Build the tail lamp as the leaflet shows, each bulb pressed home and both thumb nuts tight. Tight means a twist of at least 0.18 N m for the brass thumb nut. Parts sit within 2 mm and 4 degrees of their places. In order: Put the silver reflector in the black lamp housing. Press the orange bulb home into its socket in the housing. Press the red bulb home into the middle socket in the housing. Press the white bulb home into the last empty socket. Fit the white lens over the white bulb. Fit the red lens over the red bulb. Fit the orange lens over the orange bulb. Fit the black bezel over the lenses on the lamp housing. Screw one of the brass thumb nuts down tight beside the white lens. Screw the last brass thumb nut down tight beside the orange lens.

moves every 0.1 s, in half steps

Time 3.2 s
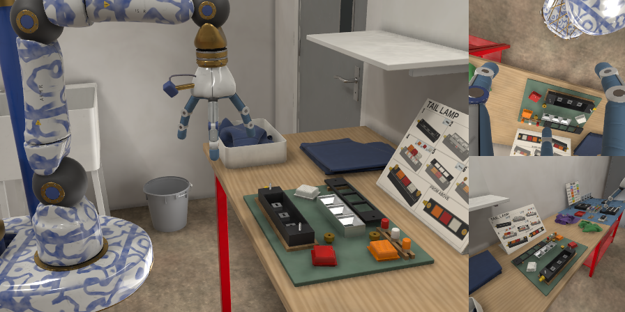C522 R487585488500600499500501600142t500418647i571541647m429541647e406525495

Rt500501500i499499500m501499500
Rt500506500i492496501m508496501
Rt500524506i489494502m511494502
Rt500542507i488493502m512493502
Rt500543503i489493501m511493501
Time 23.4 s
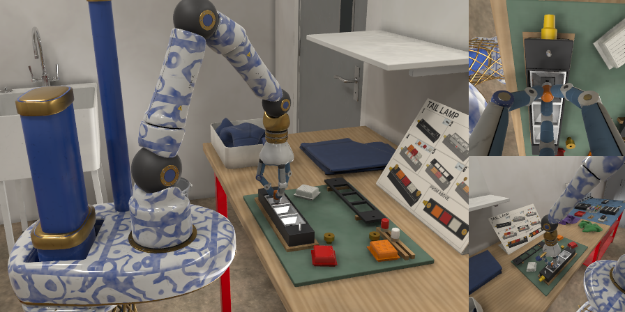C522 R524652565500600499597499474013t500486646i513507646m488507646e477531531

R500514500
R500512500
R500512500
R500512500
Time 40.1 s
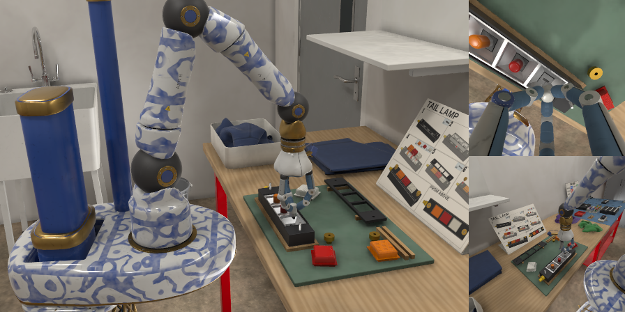C522 R531648535501600499535499406012t500487645i513508645m488507645e473528522

R496512500
hold
hold
R501510502
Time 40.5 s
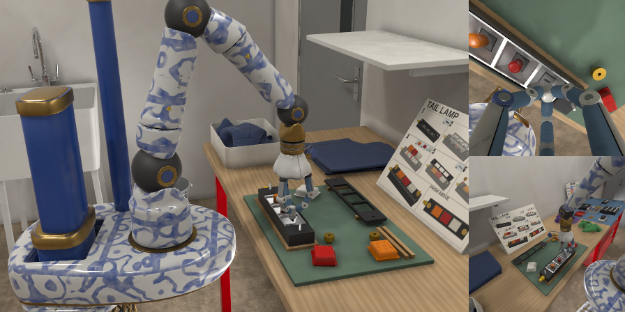C522 R531649535501600499534499406012t500487645i513508645m488507645e474528522

R501518502
R500520500
R500516500498500501500
R500514500
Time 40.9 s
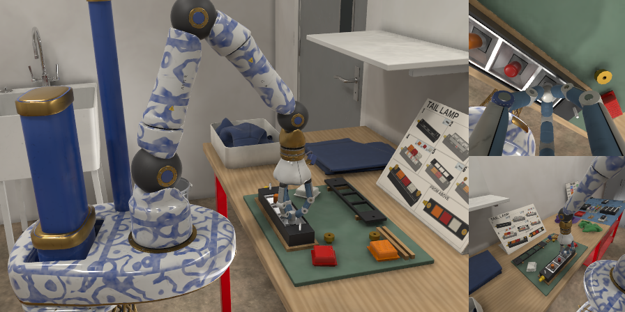C522 R531653536500600498535498406012t500487645i513508645m488507645e477529524

R500514500t500518490i476485483
R500514500
R500512500
R500514500
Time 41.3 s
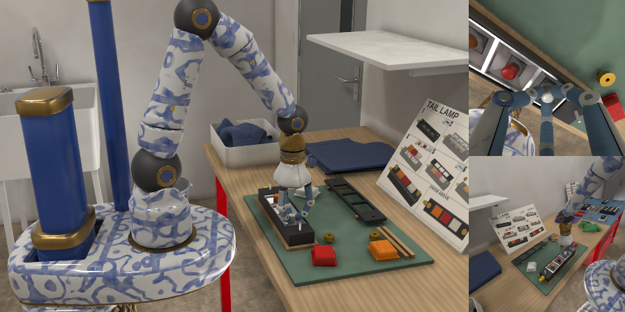C522 R531655535500600498535498406012t500487645i513507645m488507645e479530525

R500518500
R500522500
R500524500
R501524502
hold
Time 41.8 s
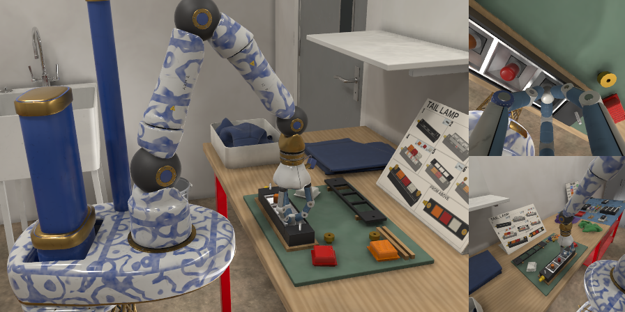C522 R531655536501600499534499406012t500487645i512507644m488507644e479530525

R500516500t500518490i477486485
R500510500
R500504500
R500500500
